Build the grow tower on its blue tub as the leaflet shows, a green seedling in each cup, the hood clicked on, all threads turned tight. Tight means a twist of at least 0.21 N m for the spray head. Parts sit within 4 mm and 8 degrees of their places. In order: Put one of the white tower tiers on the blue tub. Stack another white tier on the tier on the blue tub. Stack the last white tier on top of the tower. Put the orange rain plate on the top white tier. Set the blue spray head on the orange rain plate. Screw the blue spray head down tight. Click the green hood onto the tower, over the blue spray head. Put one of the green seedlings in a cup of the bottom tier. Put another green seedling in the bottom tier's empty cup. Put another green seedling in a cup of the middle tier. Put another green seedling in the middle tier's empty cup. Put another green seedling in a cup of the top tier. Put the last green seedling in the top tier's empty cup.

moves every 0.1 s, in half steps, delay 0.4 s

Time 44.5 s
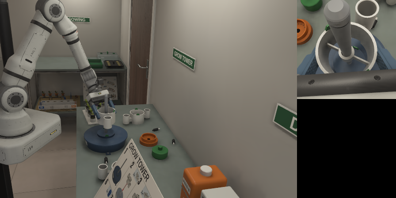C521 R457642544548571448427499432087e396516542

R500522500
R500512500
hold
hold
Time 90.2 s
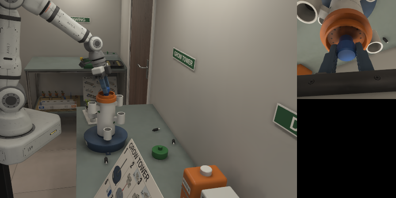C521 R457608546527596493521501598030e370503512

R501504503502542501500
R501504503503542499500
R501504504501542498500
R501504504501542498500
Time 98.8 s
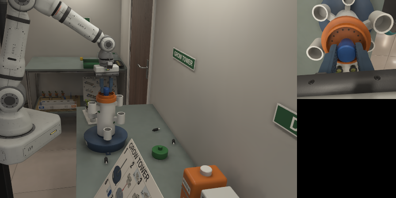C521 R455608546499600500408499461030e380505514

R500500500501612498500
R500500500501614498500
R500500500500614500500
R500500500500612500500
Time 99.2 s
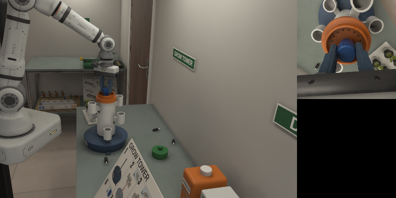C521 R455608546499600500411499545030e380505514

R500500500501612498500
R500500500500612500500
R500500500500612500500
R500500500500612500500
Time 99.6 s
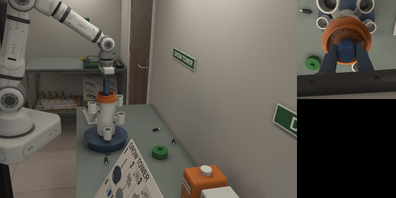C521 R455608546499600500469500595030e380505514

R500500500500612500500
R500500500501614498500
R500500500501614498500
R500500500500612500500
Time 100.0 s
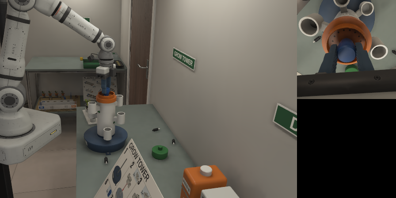C521 R455608546500600500544500590030e380505514

R500500500500612500500
R500500500501612498500
R500500500501612498500
R500500500500606500500
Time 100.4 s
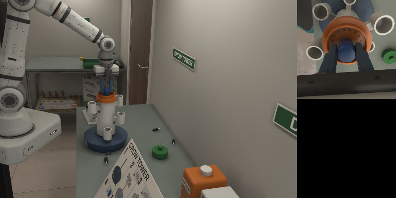C521 R455608546500600500594500533030e380505515

R500500500500570500500
R500500500501530498500
hold
hold
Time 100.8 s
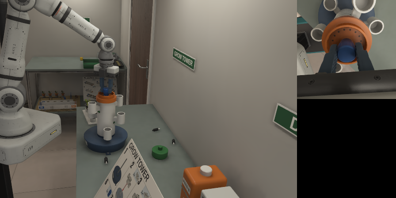C521 R455608546499600500591501458030e380505515

R500500500500496500510
R500500500500492500500
R500498500500488500500
R500498500500478500500
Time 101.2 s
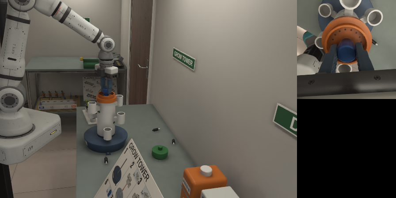C521 R455608546500600500579500439030e380505514

R500498500500444500500
R500500500500408500500
R500500500500386500500
R500500500500382500500
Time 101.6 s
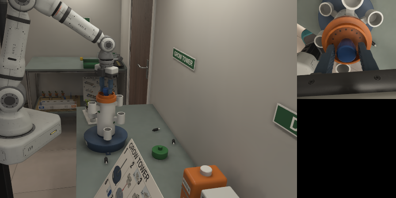C521 R455608546499600500583501444040e380505515

R500500500500382500500
R500500500500382500500
R500500500500380500500
R500500500500380500500
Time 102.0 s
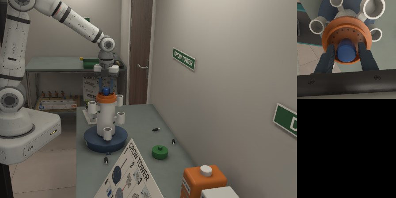C521 R455608546499600500600501504040e380505515

R500500500500380500500
R498500499500382500500
R498500499500382500500
R500500500498382499500
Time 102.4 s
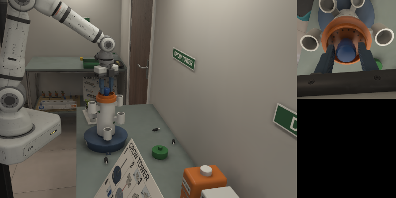C521 R455608546500600500565500576040e380505515

R500500500498380499500
R500500500500380500500
R500498500500380500500
R501498498500382500500
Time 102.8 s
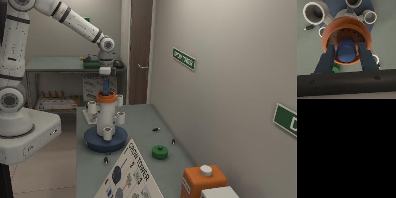C521 R455608546500600500499500600040e380505514

R500500500500382500500
R500500500500380500500
R500500500498380499500
R500500500498380499500
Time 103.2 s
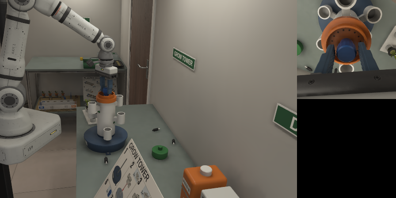C521 R455608546500600500419500559040e380505514

R500500500500382500500
R500500500500382500500
R500500500500382500500
R500500500498380499500
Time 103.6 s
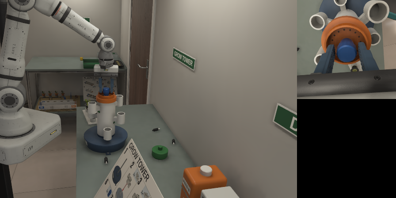C521 R455608546500600500402500481040e380505514

R500500500500380500500
R500498500500388500500
R500498500500426500500
hold
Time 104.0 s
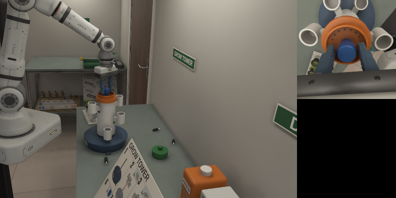C521 R455608546500600500447500415040e380505514

hold
R500500500500500500485
hold
hold
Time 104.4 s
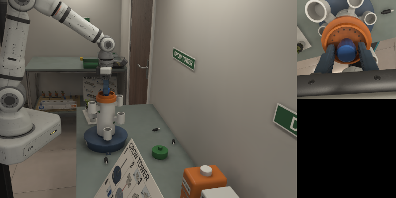C521 R455608546500600500508500400040e380505514

hold
R500500500500508500500
R500500500500544500493
R500500500500584500500
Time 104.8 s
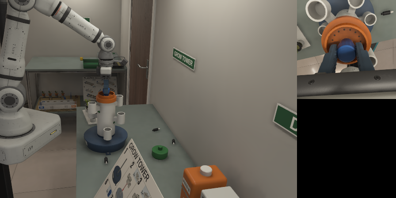C521 R455608546500600500508500400031e380505514

R500500500500606500504
R500500500500612500500
R500500500500612500500
R500500500500612500500
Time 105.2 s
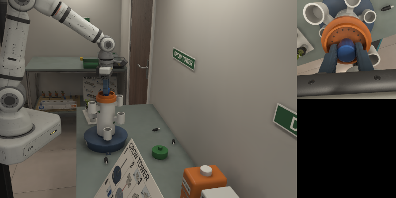C521 R455608546500600500489500401031e380505514

R500500500500612500500
R500500500500614500500
R500500500501614498500
R500500500501612498500
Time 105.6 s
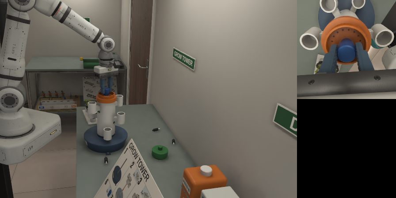C521 R455608546500600500423500436031e380505515

R500500500501612498500
R500500500501612498500
R500500500501612498500
R500500500501612498500
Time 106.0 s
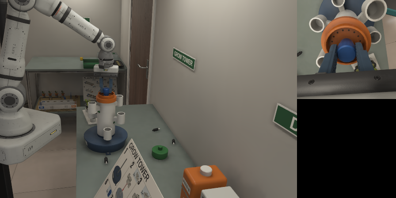C521 R455608546500600500400500509031e380505515

R502500501501612498500
R502500501501614498500
R502500501501614498500
R502500501501612498500
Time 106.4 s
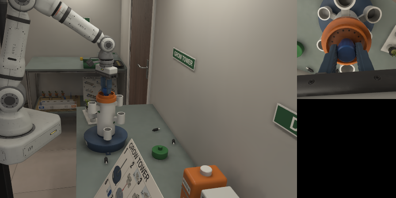C521 R455608546499600500435500576031e380505515

R502500501501612498500
R502500501501612498500
R500500500501612498500
R500500500501612498500
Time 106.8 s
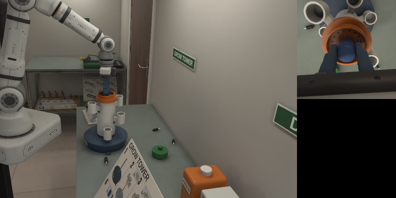C521 R455608546499600500507500600031e380505515

R500500500500614500500
R501500498500614500500
R501500498501612498500
R501500498501612498500
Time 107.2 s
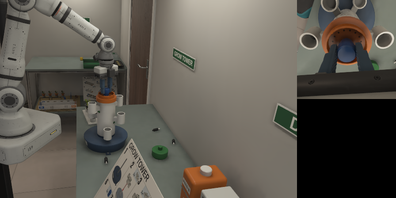C521 R455609546499600500574500567031e380505515

R501500498500612500500
R501500498500606500500
R500500500500570500500
hold
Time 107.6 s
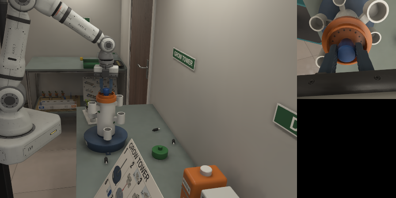C521 R455609546499600500600501495031e380505515

hold
hold
R500500500500496500510
R500500500500492500500
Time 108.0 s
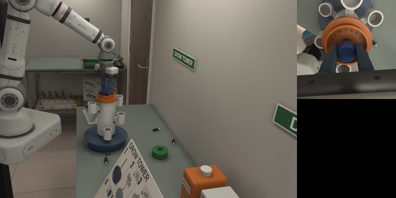C521 R455609546499600500580501440031e380505515

R500500500500488500500
R500500500500480500500
R500500500500446500500
R500500500500408500500
R500500500500386500500
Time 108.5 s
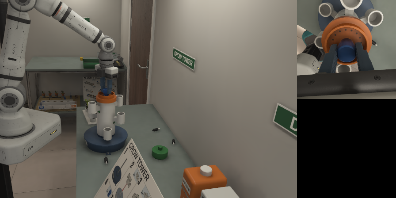C521 R455609546499600500581501441031e380505515

R498498499500382500500
R498498499500380500500
R500500500500380500500
R500500500500380500500
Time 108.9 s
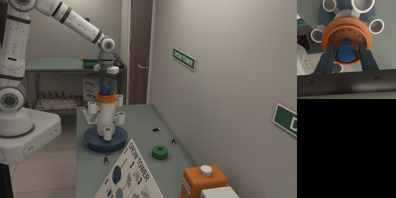C521 R455609546499600500593501464041e380505515

R500500500500382500500
R500498500500382500500
R500500500500382500500
R500500500500380500500
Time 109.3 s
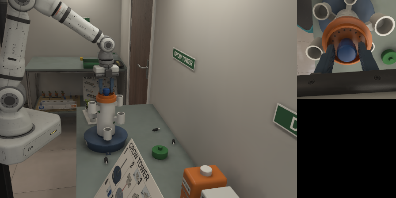C521 R455609546500600500585500552041e380505515

R500500500498380499500
R500500500498380499500
R500500500500382500500
R500500500500382500500
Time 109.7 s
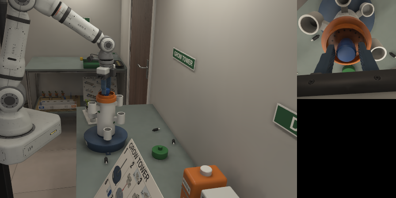C521 R455609546500600500520500598041e380505515

R501500498500380500500
R500500500498380499500
R500500500498382499500
R500498500500382500500
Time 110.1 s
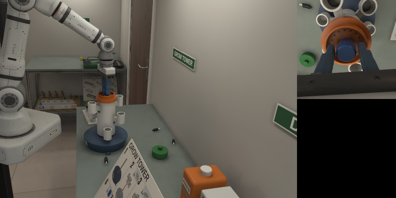C521 R455609546500600500441500581041e380505515

R500498500499380502500
R500500500500380500500
R500500500500380500500
R498500499500382500500
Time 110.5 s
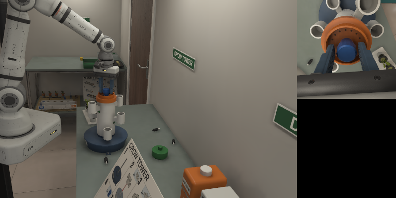C521 R455609546500600500401500512041e380505515

R500500500498382499500
R500500500498380499500
R500500500500388500500
R500498500500426500500
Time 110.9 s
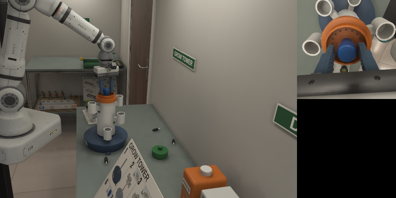C521 R455609546500600500424500435041e380505515

R500500500
R500500500500494500500
R500500500500500500485
hold
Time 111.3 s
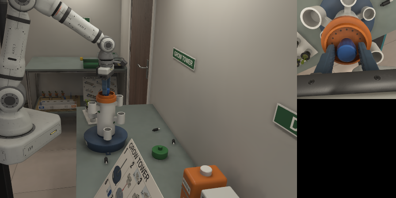C521 R455609546500600500494500400041e380505515

hold
hold
hold
hold
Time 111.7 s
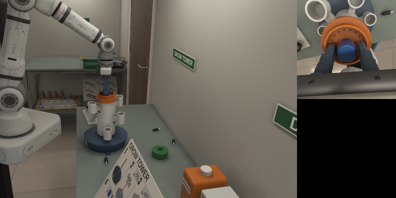C521 R455609546500600500508500400041e380505515

R498500499500508500493
R498500499500544500500
R498500499502584501504
R498500499502606501500
R500500500502612501500
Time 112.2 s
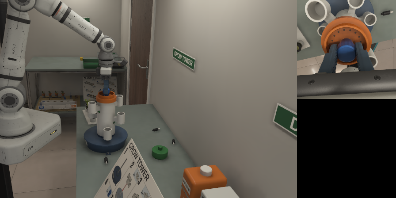C521 R455609546500600500508500400031e380505515

R500500500500612500500
R500500500500612500500
R500500500501612498500
R499500502501612498500
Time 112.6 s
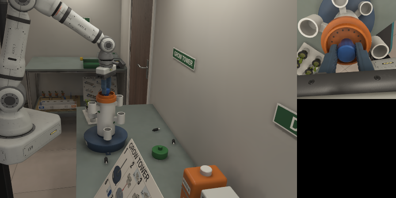C521 R455609546500600500453500412031e380505515

R499500502501612498500
R499500502501614498500
R499500502501614498500
R500500500501612498500
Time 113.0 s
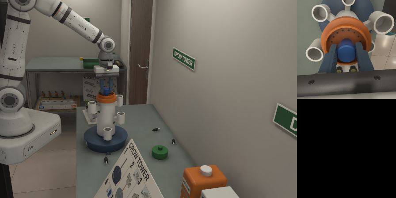C521 R455609546499600500405499470031e380505515

R502500501501612498500
R502500501501612498500
R502500501501612498500
R502500501501612498500
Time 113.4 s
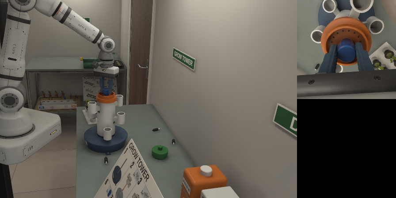C521 R455609546499600500411499546031e380505515

R502500501501614498500
R502500501501614498500
R502500501501612498500
R502500501501612498500
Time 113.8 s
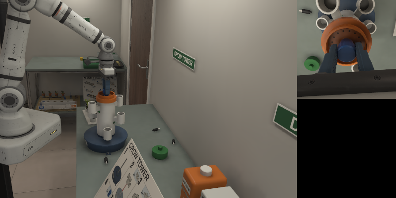C521 R455609546499600500468500595031e380505515

R502500501500612500500
R501500498500612500500
R501500498498612499500
R501500498500614500500
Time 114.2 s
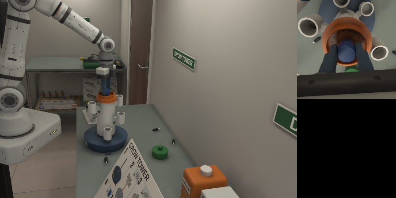C521 R455609546499600500544500590031e380505515

R501500498500614500500
R501500498500612500500
R501500498500612500500
R500500500500606500500
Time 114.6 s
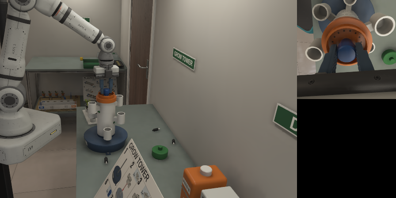C521 R455609546499600500594500533031e380505515

R500500500500572500500
R500500500500532500490
R500500500
hold
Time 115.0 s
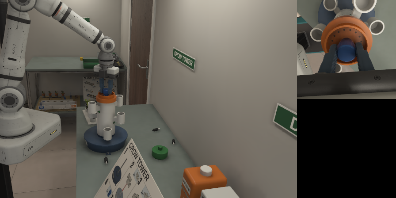C521 R455609546499600500591501459032e380505515

R500500500500502500504
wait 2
R500500500500502500490
hold
R500500500500508500500
R500500500500520500500
R500500500500524500500
hold
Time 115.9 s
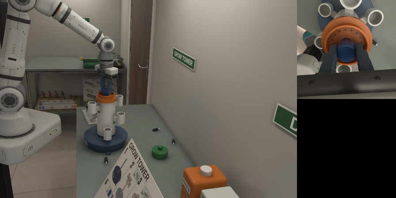C521 R455609546499600500580501440030e380505515

hold
hold
R500500500500504500513
hold
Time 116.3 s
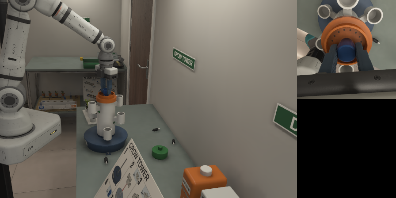C521 R455609546499600500575501433030e380505515

hold
hold
hold
hold
R500490500
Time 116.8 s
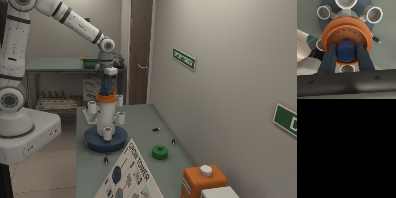C521 R455609546499600500573501432037e380505515

R500472500
R512452496503500497500
R532438486506502494500
R560450474512502489500
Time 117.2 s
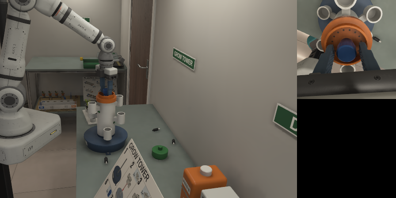C521 R455609546499600500572501431043e380505515

R585484464517500487500
R597522458520500484503
R598550456519500483500
R589564459517502481505
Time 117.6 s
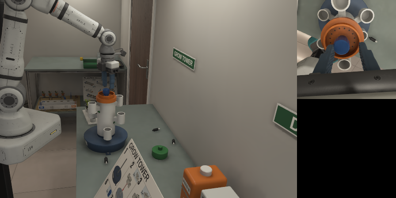C521 R459599544502600503572501430043e378504513

R583574461517502483500
R581580463517502483500
R578582464517502483500
R576582465515502482504
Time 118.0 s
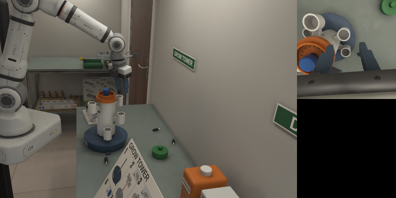C521 R478604536513598516572502431048e386506512

R574582464515502482500
R576584465514502484500
R576586465514502484500
R573582468512502483500
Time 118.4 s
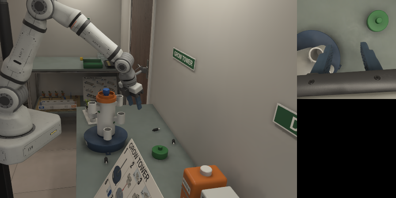C521 R494620529524593527571502430052e401511509

R566578468512504483500
R555564475511504487500
R540546482508502490500
R522526491505500493500
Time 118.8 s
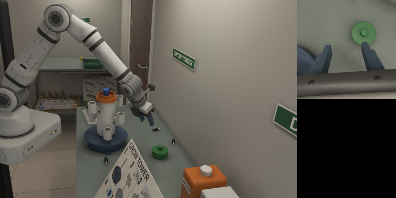C521 R509637522534587536570501429052e418521505

R510510497
hold
hold
hold
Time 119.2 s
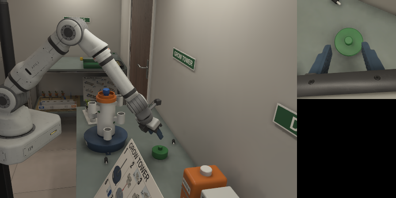C521 R519648517542581541569500428052e431532500

hold
R502514505500500500486
R507528509
R516550516
R521562520
R520566522
